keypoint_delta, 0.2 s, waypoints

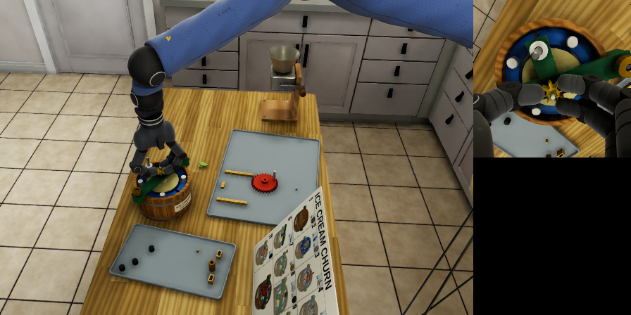R -207 824 844, 1 100 0, 86 -1 51, 13, tips 0 -20 158, 15 15 160, -15 15 160. Base. Camera 947, 1 67 74, 100 -1 0

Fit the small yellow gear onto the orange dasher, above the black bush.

R500500500512500506489500493t500504498i500495498m500496498 B500500500
